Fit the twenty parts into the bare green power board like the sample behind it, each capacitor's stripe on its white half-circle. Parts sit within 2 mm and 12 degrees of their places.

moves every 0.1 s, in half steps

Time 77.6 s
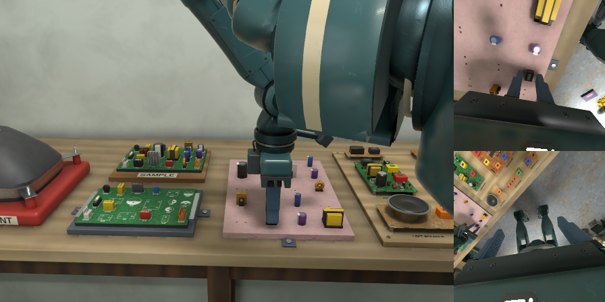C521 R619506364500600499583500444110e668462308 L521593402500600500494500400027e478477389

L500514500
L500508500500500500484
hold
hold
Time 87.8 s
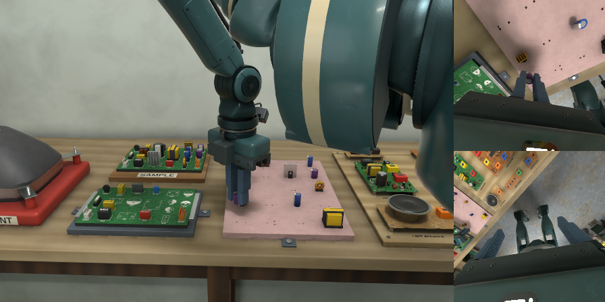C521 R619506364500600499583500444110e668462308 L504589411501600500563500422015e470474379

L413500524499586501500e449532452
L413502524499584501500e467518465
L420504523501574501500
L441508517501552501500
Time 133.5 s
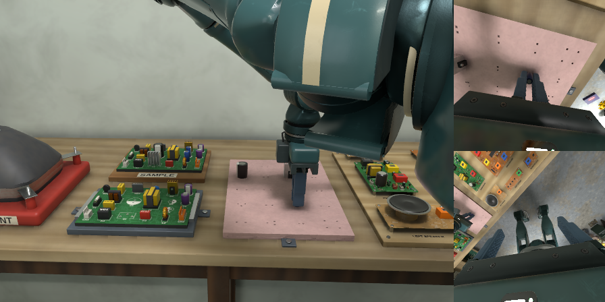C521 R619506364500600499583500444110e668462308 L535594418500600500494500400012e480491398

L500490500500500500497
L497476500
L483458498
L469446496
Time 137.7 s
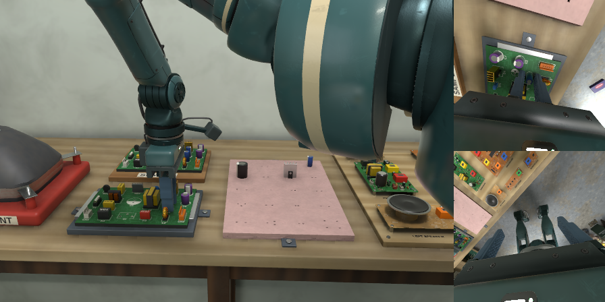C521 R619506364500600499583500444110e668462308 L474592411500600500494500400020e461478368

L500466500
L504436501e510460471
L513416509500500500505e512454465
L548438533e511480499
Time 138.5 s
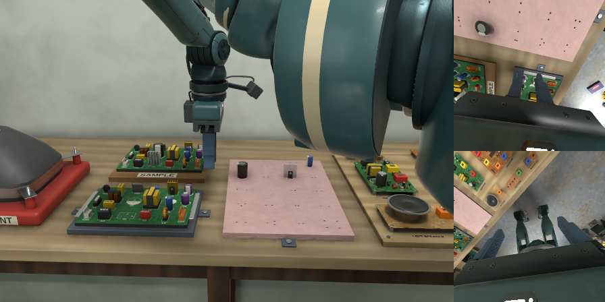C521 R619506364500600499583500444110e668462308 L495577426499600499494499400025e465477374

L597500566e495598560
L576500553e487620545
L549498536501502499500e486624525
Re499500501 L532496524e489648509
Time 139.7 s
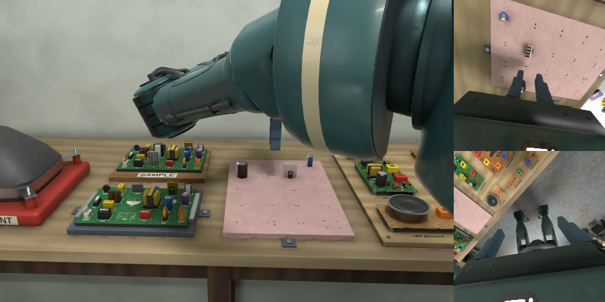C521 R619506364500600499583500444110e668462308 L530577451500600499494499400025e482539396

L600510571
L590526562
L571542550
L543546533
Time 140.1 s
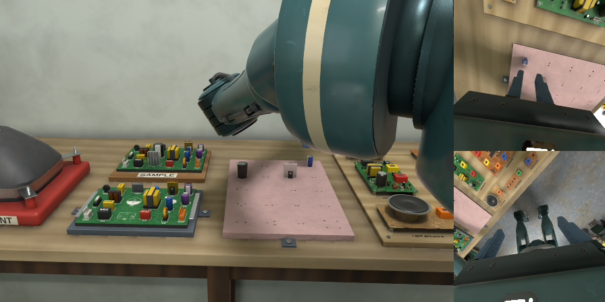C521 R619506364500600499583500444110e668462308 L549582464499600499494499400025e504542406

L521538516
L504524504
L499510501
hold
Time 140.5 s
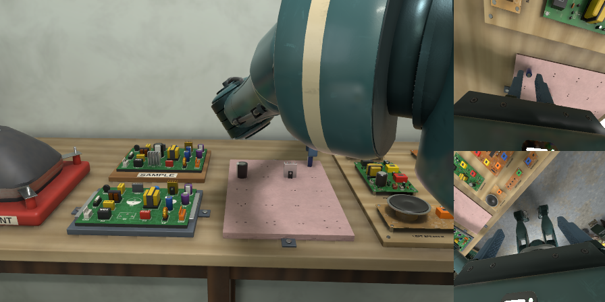C521 R619506364500600499583500444110e668462308 L552587465499600500494500400025e508543406

hold
hold
L500512500
L500524500
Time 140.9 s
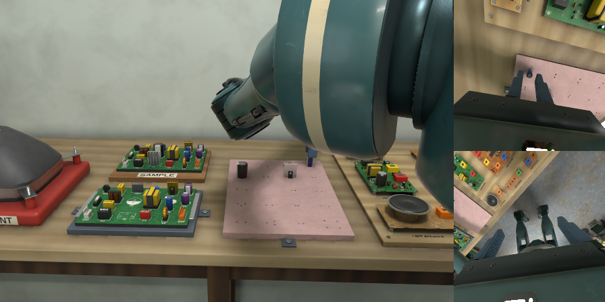C521 R619506364500600499583500444110e668462308 L552589466499600500494500400025e508543406

L499530499
L500528500
L500520500
L500508500500500500484
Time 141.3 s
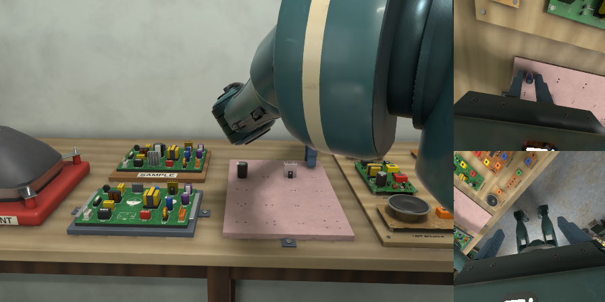C521 R619506364500600499583500444110e668462308 L551594466499600500494500400025e508545405

L500502500
hold
hold
hold
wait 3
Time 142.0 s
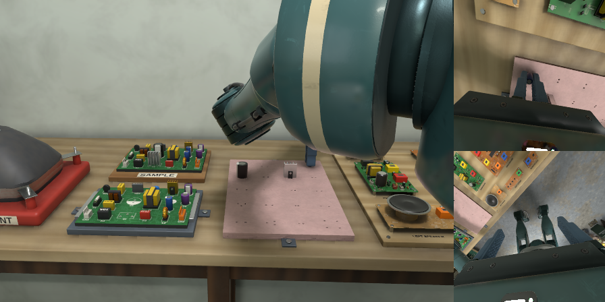C521 R619506364500600499583500444110e668462308 L551594466499600500494500400012e508545405

L500488500
L499474499500498500500
L490456493500488500500
L478442488500474500500
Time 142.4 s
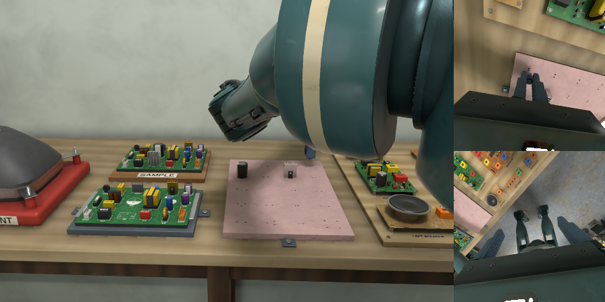C521 R619506364500600499583500444110e668462308 L551589465500600500498500400012e507544405

L462440479500452500500
L449448470500432500500e441484487
L440460462500420500500e424474483
L434470460499412499500e417468476
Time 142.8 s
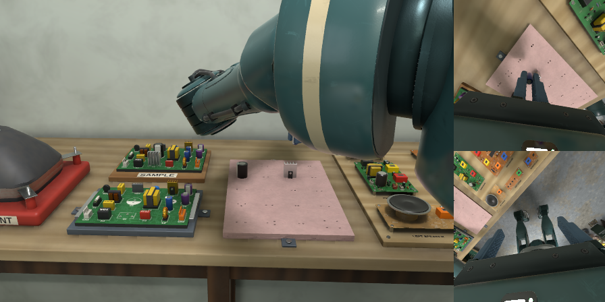C521 R619506364500600499583500444110e668462308 L539577458499600501550501413012e494540403

L433482458499410499500e422476467
L430490458499410499500e424476461
L428496457497410500500
L428498457497410500500
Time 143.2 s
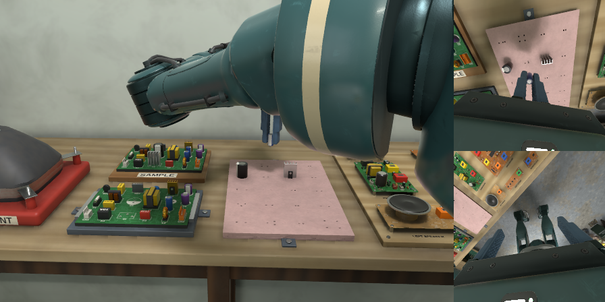C521 R619506364500600499583500444110e668462308 L523575449500600500593500464012e477534394

L433500461500412500500
L437500462500418500500
L443500465500426500500
L449500467500432500500e473328467
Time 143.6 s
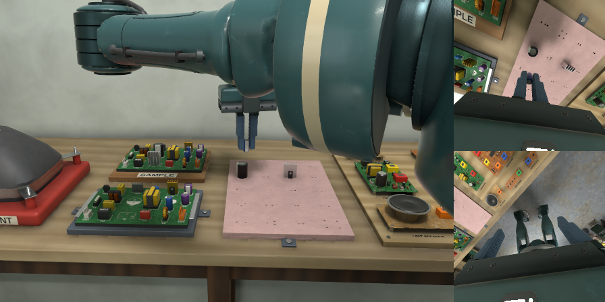C521 R619506364500600499583500444110e668462308 L510575441499600500598501521012e463514385

L450498469499432499500e494354471
L439498466499424499500e497392462
L431500460500416500500
L427500456500410500500
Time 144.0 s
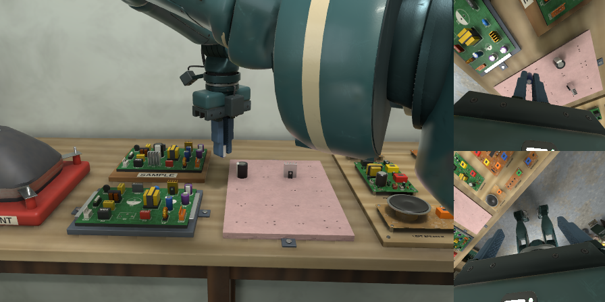C521 R619506364500600499583500444110e668462308 L497575433500600500569500572012e462487377

L427500456500410500500
L428500457500416500500
L428502457500426500500
L430506458499446499500
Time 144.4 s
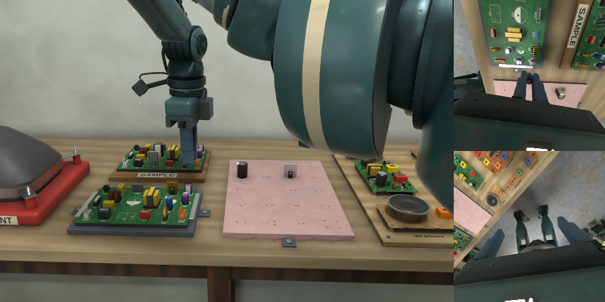C521 R619506364500600499583500444110e668462308 L483575425500600500522500598012e463475368

L434514460499466499500
L458542475499484501500
L485570492
L500568500
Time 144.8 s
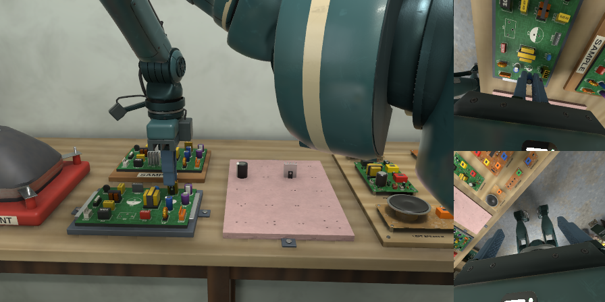C521 R619506364500600499583500444110e668462308 L474586419500600499506501600012e462476367

L500546500500500500500
L500522500
hold
hold
hold
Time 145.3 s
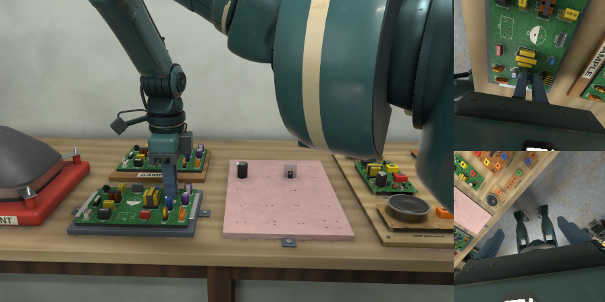C521 R619506364500600499583500444110e668462308 L474590419500600500506500600012e461479370

hold
L500504500
L501506501
L501508501
L500506500
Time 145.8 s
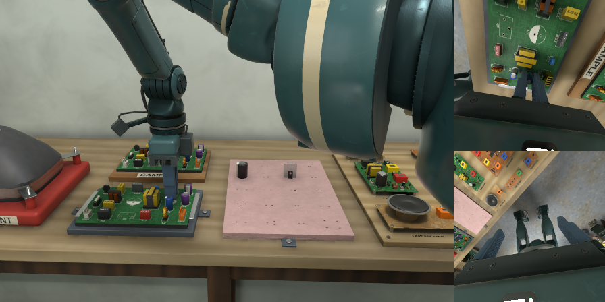C521 R619506364500600499583500444110e668462308 L474591419500600500506500600012e461480370

L500506500
L500508500
L500508500
L500506500
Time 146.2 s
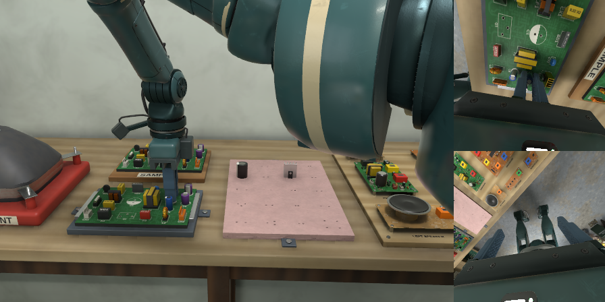C521 R619506364500600499583500444110e668462308 L474592419500600500506500600012e461481371

hold
hold
L500502500500500500508
hold
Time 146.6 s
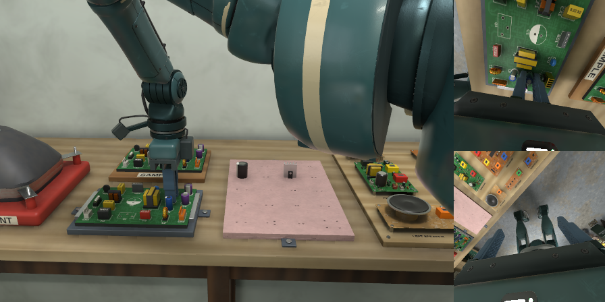C521 R619506364500600499583500444110e668462308 L474593419500600500506500600019e461481371

hold
hold
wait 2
L500488500
L500470500
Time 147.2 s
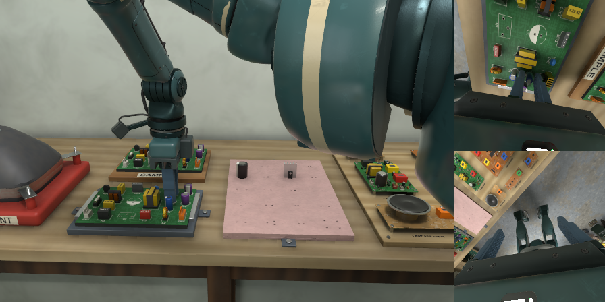C521 R619506364500600499583500444110e668462308 L474591419500600500506500600020e461481371

L501442499
L504426501500500500517
L519438517500506500500
L539464535500516500500
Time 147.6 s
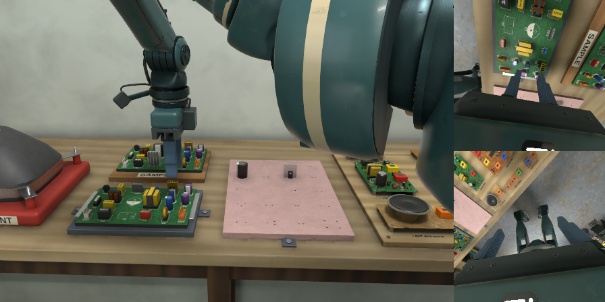C521 R619506364500600499583500444110e668462308 L477578422500600500509500600037e462474366

L549486547500534500500
L554498551500554500500
L558500552500570500500
L558500552500578500500
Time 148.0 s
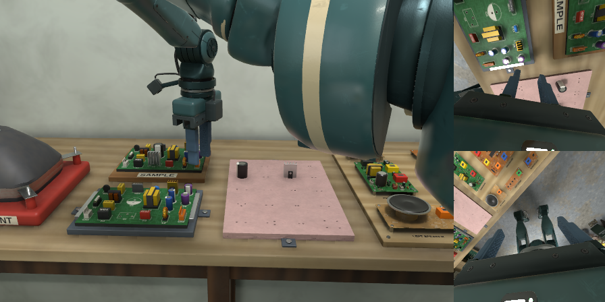C521 R619506364500600499583500444110e668462308 L489577433500600500550500586037e461482373

L555500552500582500500
L555502552500584500500
L558506552500584500500
L556512551500582500500
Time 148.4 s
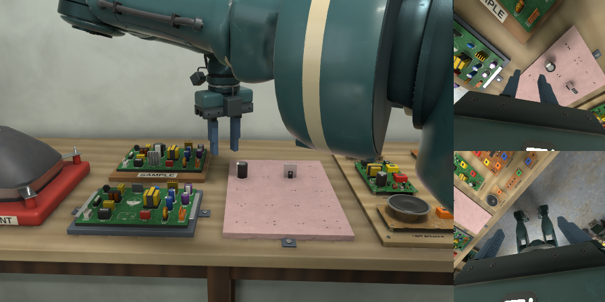C521 R619506364500600499583500444110e668462308 L501578444500600499591501541037e461501382

L549524547500576500500
L543534542500568500500
L533534529503550500500
L519530515503530500500
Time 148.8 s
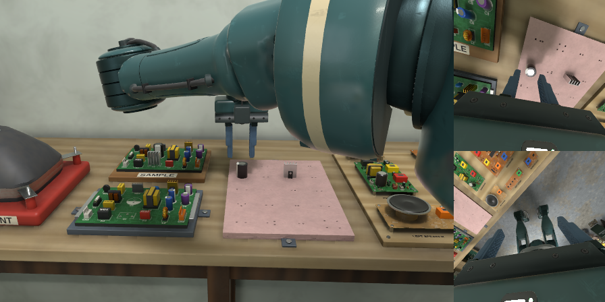C521 R619506364500600499583500444110e668462308 L509584452500600500600500498037e468527388

L507518504500514500500
L501506501500504500500
hold
hold
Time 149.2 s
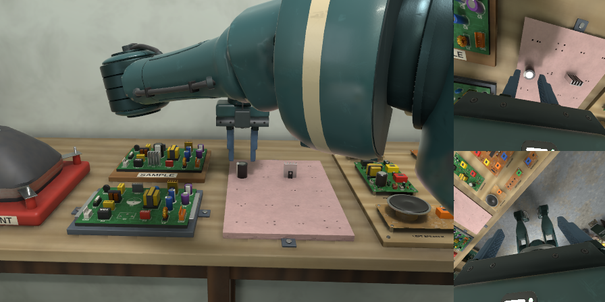C521 R619506364500600499583500444110e668462308 L510586452500600500600500494037e469529389

hold
L500514500
L500530500
L500536500
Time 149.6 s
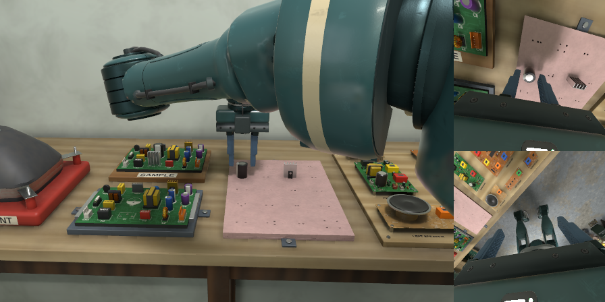C521 R619506364500600499583500444110e668462308 L510589452500600500600500494037e469530389

L500532500
L500522500
L500510500500500500484
hold
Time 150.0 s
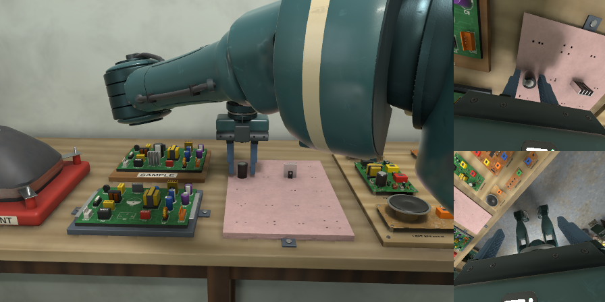C521 R619506364500600499583500444110e668462308 L510594452500600500600500494033e470532389

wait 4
L500500500500500500496
hold
hold
L500488500
L499472499500498500500
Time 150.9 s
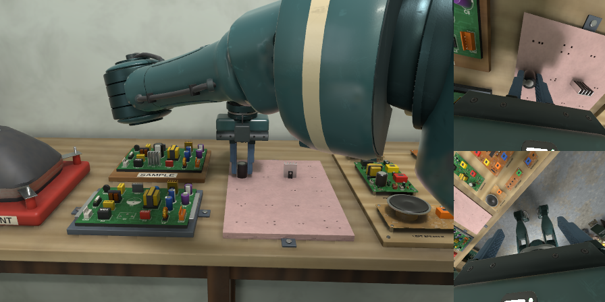C521 R619506364500600499583500444110e668462308 L510593452500600500600500494024e470532389

L487448491500486500500
L471432482500472500500
L453434474500456500500
L444448466500444500500e469350472
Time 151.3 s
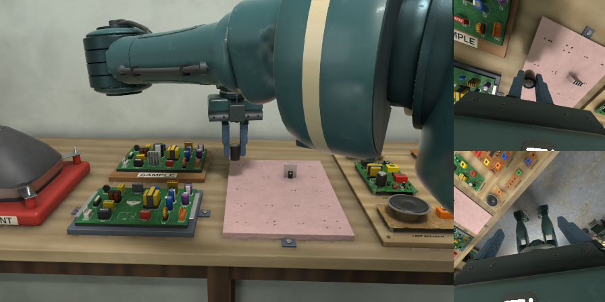C521 R619506364500600499583500444110e668462308 L505582449500600500600500509024e464517385

L436458458499432499500
L418468450499416499500
L407480445500408500500
L402492444500404500500
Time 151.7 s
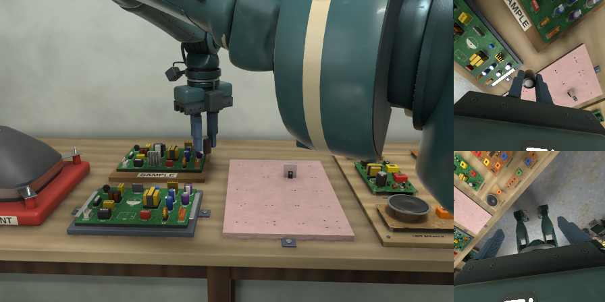C521 R619506364500600499583500444110e668462308 L487574438500600500574500567024e462486375

L401498443500406500500
L402500441499414499500
L404502443497428500500
L404506443499448501500
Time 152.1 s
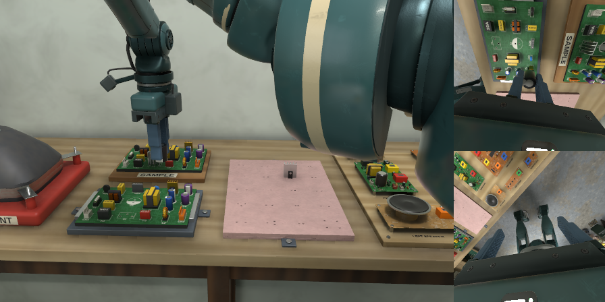C521 R619506364500600499583500444110e668462308 L466573426500600500519500598024e461475365

L421526453499470501500
L458560475500488500500
L487578494
L499566501
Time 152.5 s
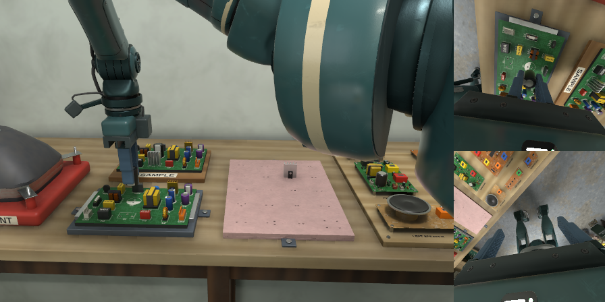C521 R619506364500600499583500444110e668462308 L455584419500600500505500600024e459478364

L500538500
hold
L500502500
hold
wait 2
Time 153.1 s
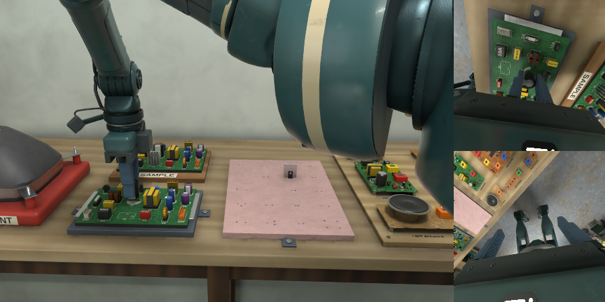C521 R619506364500600499583500444110e668462308 L455589419500600500506500600024e459481366

L501504501
L501506501
L501506501
L500506500
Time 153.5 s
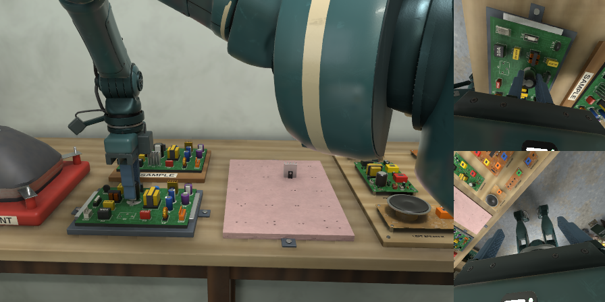C521 R619506364500600499583500444110e668462308 L455590420500600500506500600024e459481367

L500506500
L500508500
L500508500
L500506500
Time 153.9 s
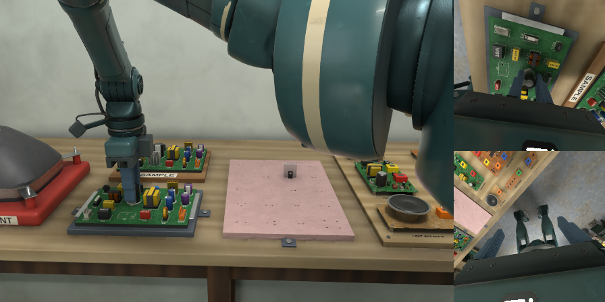C521 R619506364500600499583500444110e668462308 L455591420500600500506500600024e459482367

hold
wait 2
L501502499500500500510
L501502499500500500508
hold
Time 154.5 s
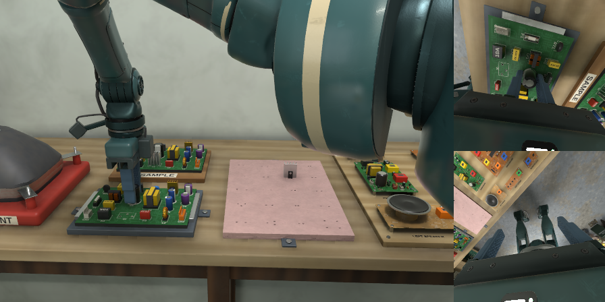C521 R619506364500600499583500444110e668462308 L455592419500600500506500600028e459482368

hold
hold
hold
L499486501
L500470500
